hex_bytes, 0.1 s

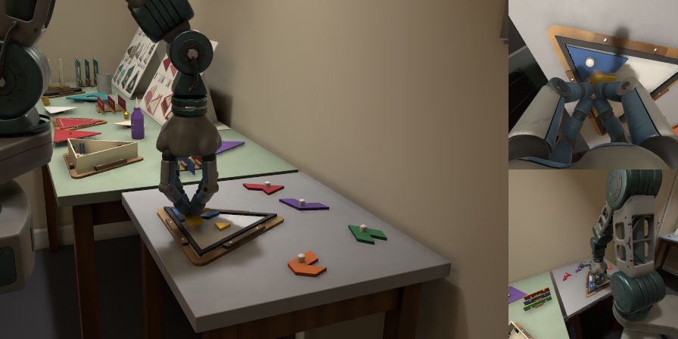R -103 351 897, -1 100 0, 75 1 -66, 7, tips 0 -12 157, 13 0 157, 0 14 157, -13 0 156. Base. Camera 402, 1 30 95, 100 -3 0

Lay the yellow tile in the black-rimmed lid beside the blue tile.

7FF7FF822800800800FFF8007ED80A80C8008008008008007F2800805800800800
